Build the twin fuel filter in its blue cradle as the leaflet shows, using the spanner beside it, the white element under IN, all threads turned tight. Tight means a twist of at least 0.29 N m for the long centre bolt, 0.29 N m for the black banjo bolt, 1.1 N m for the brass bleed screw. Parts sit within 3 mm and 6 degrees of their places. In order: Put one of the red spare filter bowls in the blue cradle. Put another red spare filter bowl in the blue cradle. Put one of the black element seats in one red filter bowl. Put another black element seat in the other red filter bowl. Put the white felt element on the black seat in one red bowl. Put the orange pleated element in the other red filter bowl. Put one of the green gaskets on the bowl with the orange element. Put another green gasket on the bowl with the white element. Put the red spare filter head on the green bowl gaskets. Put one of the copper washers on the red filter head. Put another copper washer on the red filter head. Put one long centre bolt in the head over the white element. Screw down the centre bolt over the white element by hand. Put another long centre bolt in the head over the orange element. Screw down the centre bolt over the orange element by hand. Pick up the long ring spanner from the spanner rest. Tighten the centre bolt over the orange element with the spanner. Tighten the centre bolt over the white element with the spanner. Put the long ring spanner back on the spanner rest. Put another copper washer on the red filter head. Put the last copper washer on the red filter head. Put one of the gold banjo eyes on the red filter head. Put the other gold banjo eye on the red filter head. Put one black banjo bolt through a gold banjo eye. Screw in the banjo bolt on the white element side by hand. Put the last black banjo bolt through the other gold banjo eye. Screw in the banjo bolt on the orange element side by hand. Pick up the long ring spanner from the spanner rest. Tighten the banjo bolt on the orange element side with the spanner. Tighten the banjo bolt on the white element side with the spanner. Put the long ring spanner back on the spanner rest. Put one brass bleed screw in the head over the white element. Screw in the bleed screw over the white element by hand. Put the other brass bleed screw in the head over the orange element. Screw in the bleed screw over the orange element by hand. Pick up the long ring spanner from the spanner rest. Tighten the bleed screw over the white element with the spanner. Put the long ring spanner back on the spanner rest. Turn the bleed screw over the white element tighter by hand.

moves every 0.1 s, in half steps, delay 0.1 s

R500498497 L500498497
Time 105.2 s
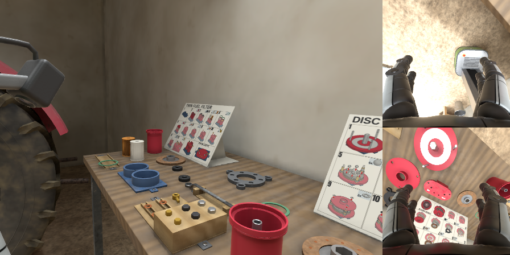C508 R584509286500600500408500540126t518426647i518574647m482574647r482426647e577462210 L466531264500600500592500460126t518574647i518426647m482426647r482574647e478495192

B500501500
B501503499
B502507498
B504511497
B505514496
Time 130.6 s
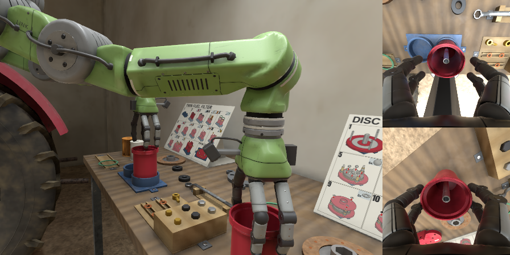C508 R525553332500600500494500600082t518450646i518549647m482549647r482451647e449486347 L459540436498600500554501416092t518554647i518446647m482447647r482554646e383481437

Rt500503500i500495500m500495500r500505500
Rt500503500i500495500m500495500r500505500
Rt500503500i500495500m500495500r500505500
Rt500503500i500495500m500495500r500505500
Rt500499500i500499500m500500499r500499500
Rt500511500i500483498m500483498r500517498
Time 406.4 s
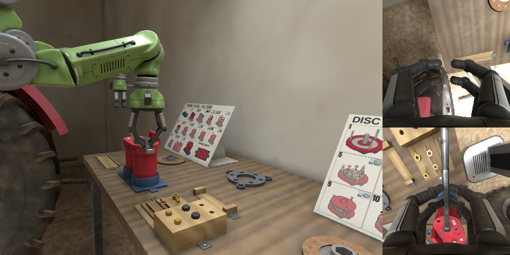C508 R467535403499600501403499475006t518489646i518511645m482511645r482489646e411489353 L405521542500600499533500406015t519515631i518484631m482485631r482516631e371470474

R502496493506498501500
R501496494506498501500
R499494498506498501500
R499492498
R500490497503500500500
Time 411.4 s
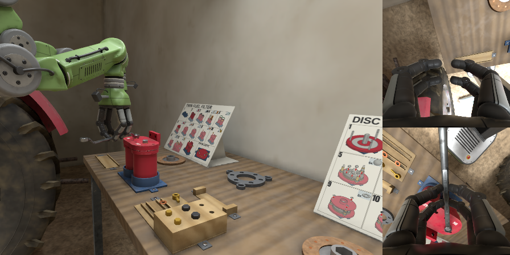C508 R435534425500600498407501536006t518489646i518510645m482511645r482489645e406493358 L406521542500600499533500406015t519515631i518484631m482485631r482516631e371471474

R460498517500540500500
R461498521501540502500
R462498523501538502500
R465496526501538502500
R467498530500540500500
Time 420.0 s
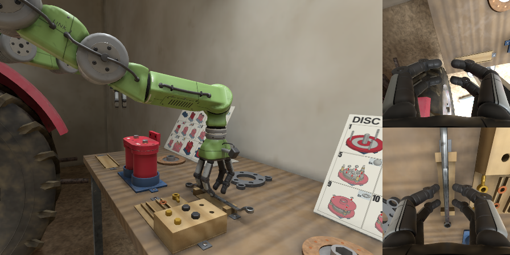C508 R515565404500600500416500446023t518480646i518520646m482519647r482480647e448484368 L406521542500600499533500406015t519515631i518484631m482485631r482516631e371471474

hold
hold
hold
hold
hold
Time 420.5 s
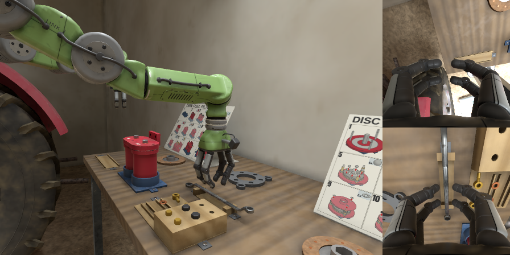C508 R515561404500600500416500446023t518480646i518520646m482519647r482480647e448484368 L406521542500600500533500406015t519515631i518484631m482485631r482516631e371471474

R498498497t500497501i500503501m500503501r500497501
Rt500484504i500516504m500516504r500484504
Rt500466505i500535504m500535504r500465504
Rt500457501i500547500m500545500r500454500
Rt500464497i500540496m500541496r500460496
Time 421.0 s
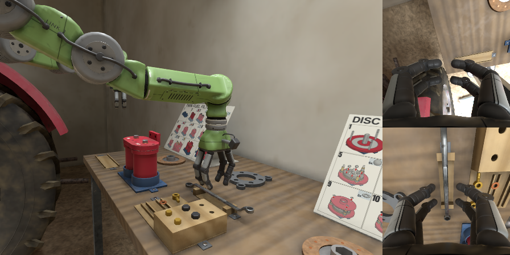C508 R515561404500600500416500446068t518457652i518541651m482541652r482458652e448484368 L406521542500600500533500406015t519515631i518484631m482485631r482516631e371471474

Rt500477495
Rt500487496
Ri500504499
hold
Rt501500500
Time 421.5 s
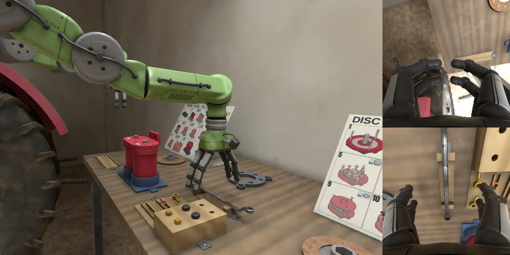C508 R515561404500600500416500446126t518425646i518574647m482574647r482427647e447484368 L406521542500600500533500406015t519515631i518484631m482485631r482516631e371471474

R495498496t500504501i500497500m500498500r500502500
R488500497
R482500496t500506500i500495500m500495500r500504500
R479500496t500508502i500489503m500489503r500511503
R479502496t500500499i500499500m500499500r500501500
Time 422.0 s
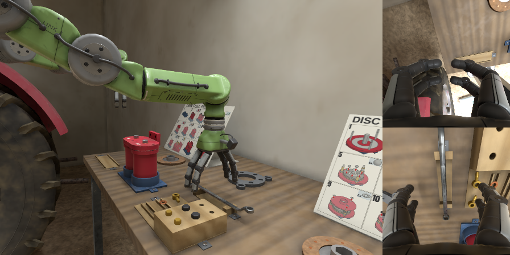C508 R513562404500600500416500446123t518430647i518570647m482570647r482430647e444486367 L406521542500600500533500406015t519515631i518484631m482485631r482516631e371471474

R479502496t500502500i500499500m500499500r500502500
R479502496t500506502i500489502m500489502r500510502
R479500496t500500499i500501499m500501499r500499499
R479502496t500503499i500499499m500499499r500501499
R480502497t500501498i500502497m500502497
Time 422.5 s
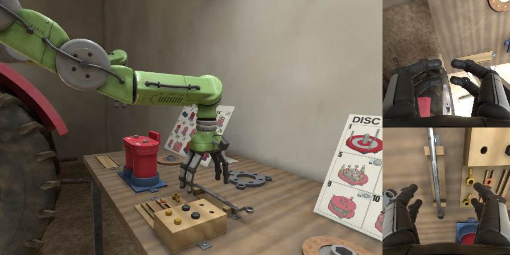C508 R508562403500600500416501446111t518435648i518562649m482563649r482437649e440489365 L406521542500600500533500406015t519515631i518484631m482485631r482516631e371471474

R480500497t500504500i500499499r500502499
R480500497t500504500i500497499m500497499r500502499
R479502496t500505500i500495500m500495500r500503499
R479502496t500503500m500494500r500503499
R482500496t500502500i500495500m500494500r500504500
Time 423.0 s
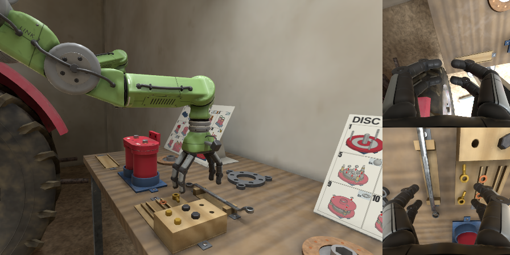C508 R502563403500600500416501446103t518441647i518560647m482560646r482439647e435491364 L406521542500600500533500406015t519515631i518484631m482485631r482516631e371471474

R481502494t500501500i500495500m500495500r500505500
R479502496t500507500i500495500m500494500r500505500
R479502496t500505500i500495500m500495500r500505500
R480500497t500507500i500495500m500494500r500505500
R480500497t500501500i500495500r500505500
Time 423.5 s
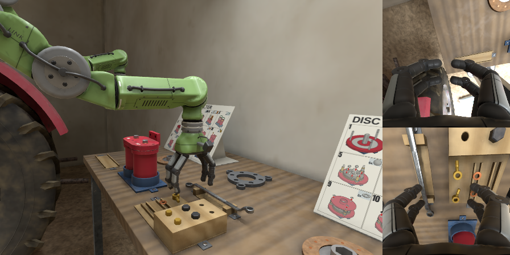C508 R498563402500600500416500446090t518447647i518553646m482552646r482445646e431493362 L406521542500600500533500406015t519515631i518484631m482485631r482516631e371471474

R479502496t500506500i500495500m500494500r500505500
R482502496t500501500i500495500r500505500
R482502496t500507500i500495500m500494499r500505500
R480502497t500502500i500495499m500496499r500505500
R479502496t500507497i500495497m500495496r500505499
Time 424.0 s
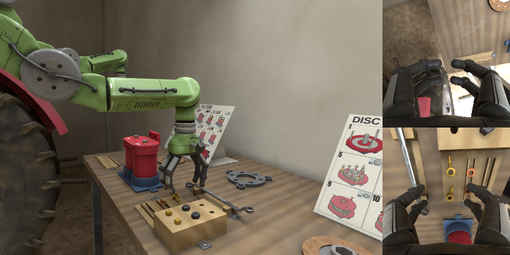C508 R493564402500600500416501446077t518453647i518546646m482545646r482452646e427494360 L406521542500600500533500406015t519515631i518484631m482485631r482516631e371471474

R479502496t500502500i500495496r500505497
R479502496t500506494i500495493m500495493r500506494
R482502496500498500500t500505494r500505494
R482504496i500496493m500496493r500505493
R482504496t500504494r500504494
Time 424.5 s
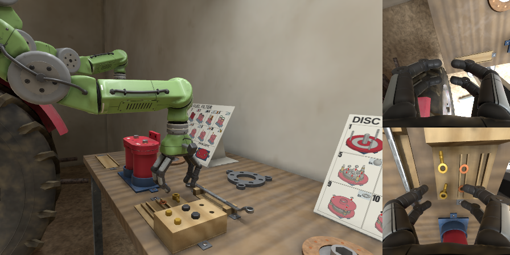C508 R488565401500600500416500445061t518461641i518538639m482537639r482461640e423495358 L406521542500600500533500406015t519515631i518484631m482485631r482516631e371471474

R482504496t500503495i500495493m500496494r500504493
R482504496t500503496r500504495
R482502496t500502497i500495496m500495496r500504495
R480504497t500503497r500503497
R482504496t500503496i500496499m500495499r500504498
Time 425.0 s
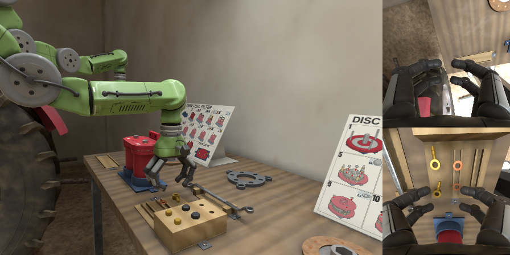C508 R483566401500600500416500445050t518465634i518532631m482532631r482468632e419497356 L406521542500600500533500406015t519515631i518484631m482485631r482516631e371471474

R482506496t500504497r500504500
R482506496t500504498i500495500m500495500r500505500
R483506498t500504499i500496500r500504500
R485506496t500508500i500495500m500495500r500505500
R485508496t500503499i500492498m500492498r500508498
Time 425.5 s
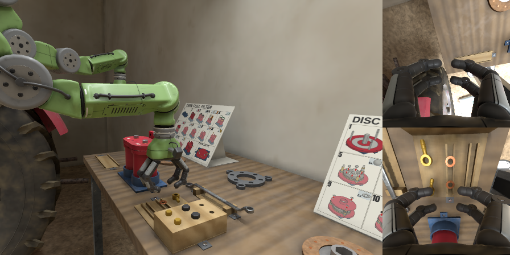C508 R479568400500600500416500445039t518471630i518526631m482526631r482474631e416498355 L406521542500600500533500406015t519515631i518484631m482485631r482516631e371471474

R488510497t500507497i500486494m500486494r500514494
R488514497t500502500i500496500m500497500r500504500
R492514496t500503501
Rt500502502
R499500498t500501500i500498500m500497500r500502500
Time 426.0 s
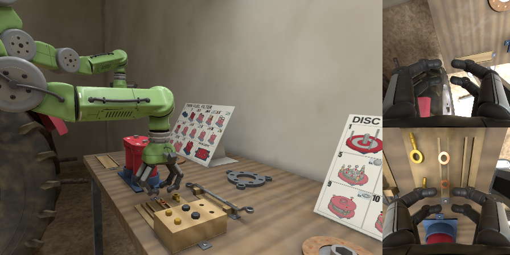C508 R476571400500600500416500445025t518478630i518518630m482519630r482482630e414499354 L406521542500600500533500406015t519515631i518484631m482485631r482516631e371471474

Rt500502500i500501500m500501500r500499500
hold
Ri500502501
R500502497
R503514498
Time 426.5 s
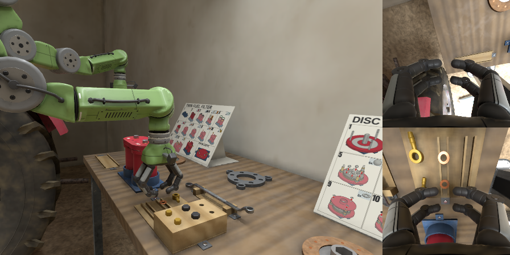C508 R476571400500600500416500445024t518480631i518519630m482520630r482480630e414499354 L406521542500600500533500406015t519515631i518484631m482485631r482516631e371471474

R505526496
R503526498
R500520497500500500500
hold
hold
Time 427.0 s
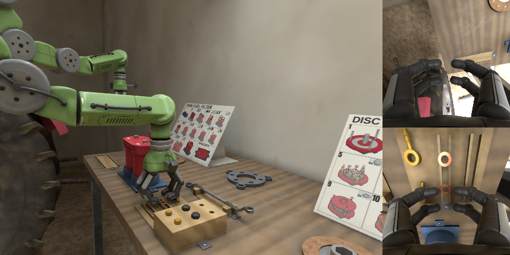C508 R477576400500600500416500445024t518480631i518520631m482520630r482480630e416499355 L406521542500600500533500406015t519515631i518484631m482485631r482516631e371471474

hold
R499500498t500503500i500497500m500498500r500502500
Rt500506500i500495500m500495500r500505500
Ri500495500
Ri500495500m500495500r500505500
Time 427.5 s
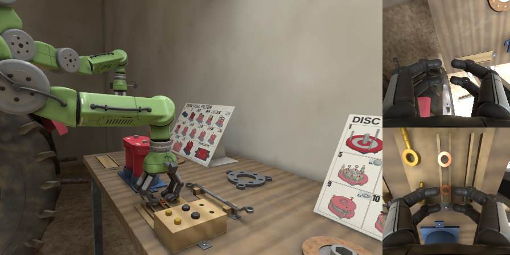C508 R477576400500600500416500445017t518484631i518517631m482518630r482483630e416499355 L406521542500600500533500406015t519515631i518484631m482485631r482516631e371471474

Rt500498500i500499500m500495500r500505500
Rm500495500
Rm500495500r500505500
Rm500495500r500505500
Rm500495500
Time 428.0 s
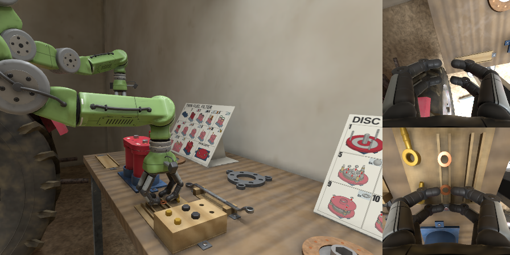C508 R477576400500600500416500445017t518483631i518516631m482511630r482489630e416499355 L406521542500600500533500406015t519515631i518484631m482485631r482516631e371471474

Rm500495500r500505500
Rm500495500r500505500
Rt500504499i500496498m500498499r500502499
Rt500504500i500497500m500498500r500502500
Rt500504500i500495500m500497499r500503499
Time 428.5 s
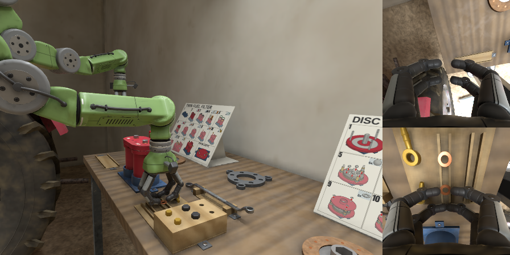C508 R477576400500600500416500445015t518484631i518515631m482507631r482493631e416499355 L406521542500600500533500406015t519515631i518484631m482485631r482516631e371471474

Rt500503499i500497498m500496498r500504498
Rt500504497i500494496m500494496r500506496
hold
Rt500504498
Ri500494497
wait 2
R500494497
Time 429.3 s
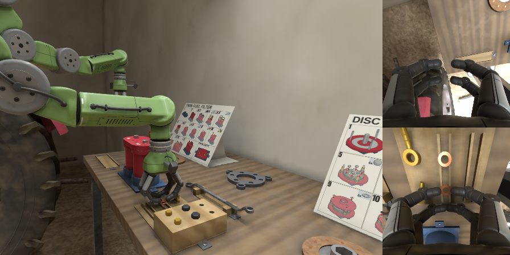C508 R477576400500600500416500445015t518484631i518515631m482506630r482494630e416499355 L406521542500600500533500406015t519515631i518484631m482485631r482516631e371471474

R500486497
R500478497
R499468498
R499438498
R499406498t500503498i500495498m500496498r500504498
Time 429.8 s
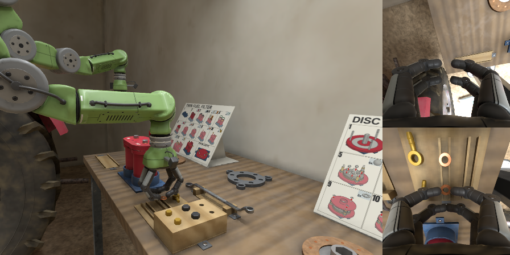C508 R477571400500600500416500445015t518485631i518515631m482506630r482494630e415498354 L406521542500600499533500406015t519515631i518484631m482485631r482516631e371471474

R498390501i500496498m500497498
R495390506m500496498
R490396523i500495498
R481404542t500504498i500494497m500495497r500505497
R469422563m500494497
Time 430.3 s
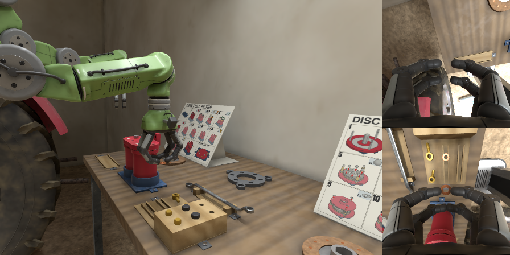C508 R475543403501600501416501445015t518485631i518515631m482506630r482494630e415491356 L406521542500600500533500406015t519515631i518484631m482485631r482516631e371471474

R461440579
R455460591
R453476595m500495498
R452484596m500495497
R452488596
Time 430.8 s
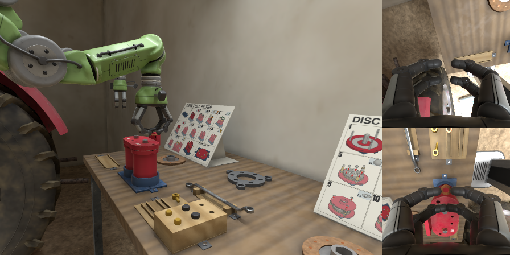C508 R465532426500600499416500445015t518484631i518515631m482506631r482494630e418486368 L406521542500600500533500406015t519515631i518484631m482485631r482516631e371471474

R453488597
R452488596
R453490595
R454494592
R457504587
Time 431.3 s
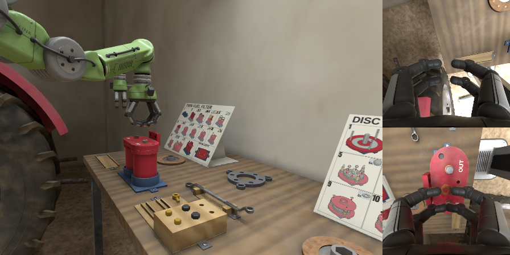C508 R452529452500600499416500445015t518484631i518515631m482506630r482494630e420481386 L406521542500600500533500406015t519515631i518484631m482485631r482516631e371471474

R460518577
R470538557
R482552536
R492538516
hold
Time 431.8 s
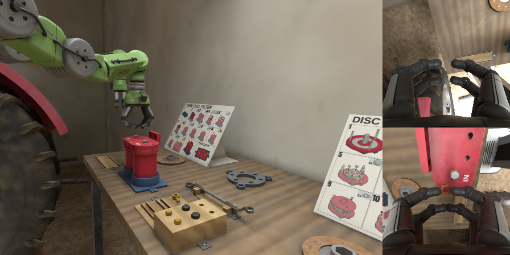C508 R445538468500600499416499445015t518485631i518515631m482506630r482494630e419480396 L406521542500600500533500406015t519515631i518484631m482485631r482516631e371471474

Ri500495498m500495498r500505498
Rt500503498i500496498m500497498r500503498
R499502496
R499512496
R502522496
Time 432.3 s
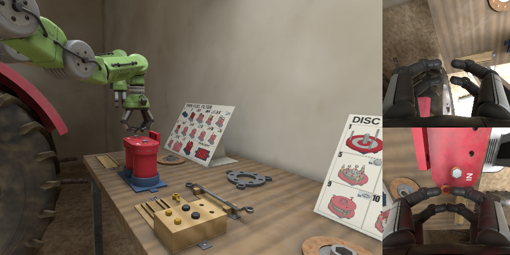C508 R444539469500600500416500445015t518485631i518515631m482506630r482494630e419481395 L406521542500600500533500406015t519515631i518484631m482485631r482516631e371471474

R502520496
R500512497
R499504496
hold
R498500497
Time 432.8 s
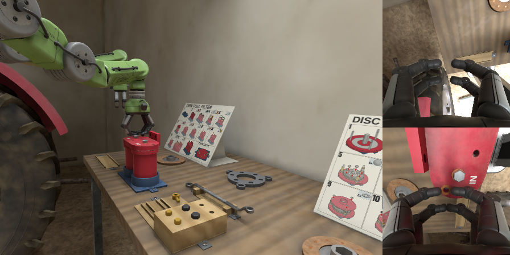C508 R445543468500600500416500445015t518485631i518516631m482506630r482494630e419482395 L406521542500600499533500406015t519515631i518484631m482485631r482516631e371471474

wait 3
Rt500501499i500498499m500498499r500502499
Rt500499500i500500501m500500501r500500501
Ri500501500m500501500r500499500
Rt500498500i500502500m500502500r500498500
Rt500497500i500504500m500503499r500497499
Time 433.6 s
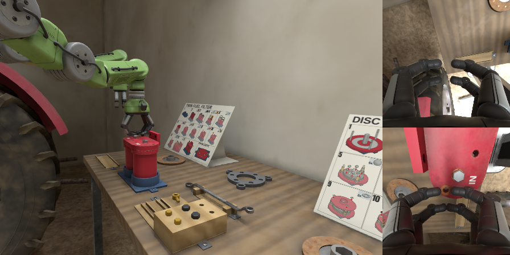C508 R445543468500600500416500445017t518483630i518516630m482508631r482492631e419482395 L406521542500600500533500406015t519515631i518484631m482485631r482516631e371471474

R500498497t500496500i500505500m500504499r500496499
Rt500495501i500507500m500510500r500490500
Rt500497500i500506500
Rt500499500i500503500
Ri500499500
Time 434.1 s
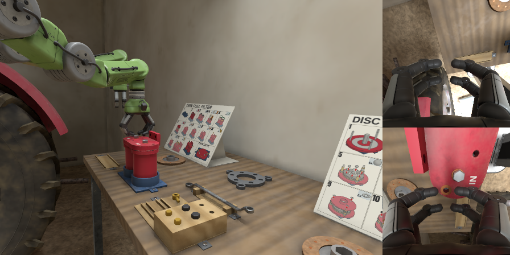C508 R445543469500600500416500445028t518479630i518523630m482517631r482483630e419482395 L406521542500600499533500406015t519515631i518484631m482485631r482516631e371471474

R499494496t500502500i500497500
R499488496
R500476497t500502500i500497500
R499464498
R498466497
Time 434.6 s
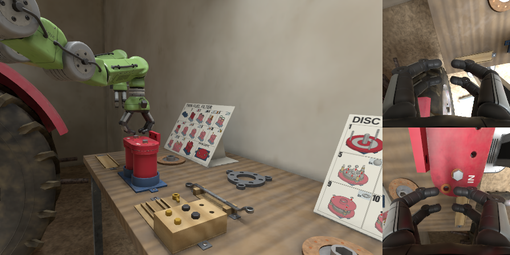C508 R445538469500600500416500445022t518481630i518519630m482518631r482482631e419481395 L406521542500600499533500406015t519515631i518484631m482485631r482516631e371471474

R499482496
hold
hold
R501494494
R510470473
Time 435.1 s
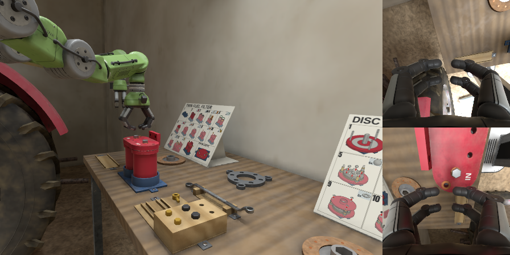C508 R445536468500600500416500445021t518481630i518519630m482518631r482482631e419480395 L406521542500600499533500406015t519515631i518484631m482485631r482516631e371471474

R523448448
R537458422
R545486407m500501500r500499500
R547508400
R547518400
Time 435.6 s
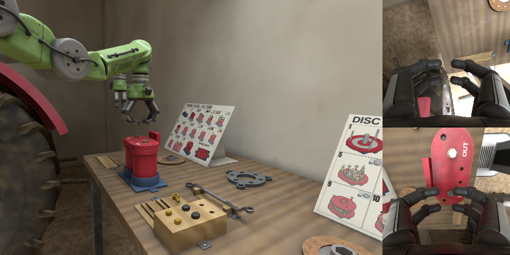C508 R454529449500600501416501445021t518481630i518519630m482519631r482481631e420484381 L406521542500600499533500406015t519515631i518484631m482485631r482516631e371471474

R547522400e498512437 Le502502503
R547524400
R547522400
R547524400t500499500i500501500
R547522400
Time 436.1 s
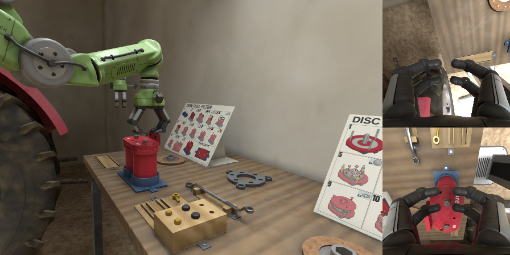C508 R467535424500600501416500445021t518481630i518519630m482519631r482481631e418488365 L406521542500600499533499406015t519515631i518484631m482485631r482516631e371471474

R546524401
R547526405
R545530409m500501500r500499500
R539540419
R533552428
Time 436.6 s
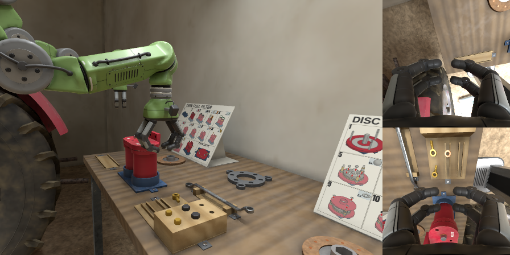C508 R478543400500600501416500445023t518481630i518520630m482519631r482480631e416491355 L406521542500600499533500406015t519515631i518484631m482485631r482516631e371471474

R524564442
R519570456
R511572472
R507572482
R503574490
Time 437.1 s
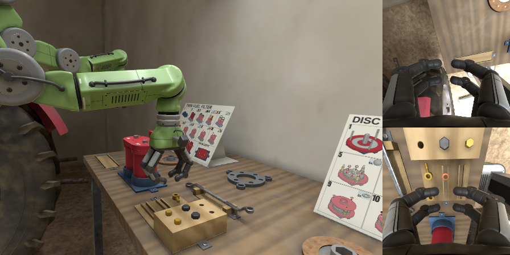C508 R483562390499600500416499445023t518481630i518520630m482520631r482480631e416496352 L406521542500600500533500406015t519515631i518484631m482485631r482516631e371471474

R499568496
R499542498
hold
R497500500
hold
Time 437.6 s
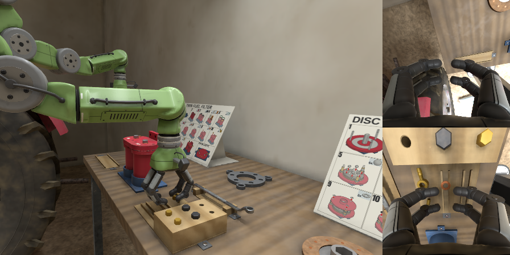C508 R483571390500600500416500445023t518481630i518520630m482520631r482480631e416498352 L406521542500600500533500406015t519515631i518484631m482485631r482516631e371471474

R499502498
R500512497
R500524497
R499524498
R499518498
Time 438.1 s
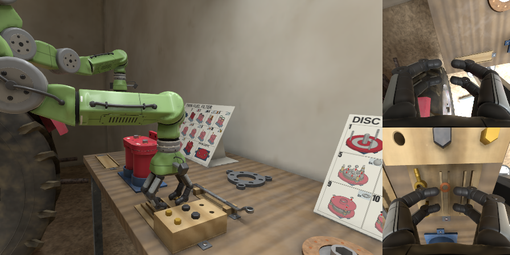C508 R483575389500600500416500445023t518481630i518520630m482520631r482480631e417499353 L406521542500600500533500406015t519515631i518484631m482485631r482516631e371471474

R499510498
hold
hold
Rt500503500i500497500m500497500r500503500
Rt500505500i500495500m500495500r500505500
Rm500495500r500505500
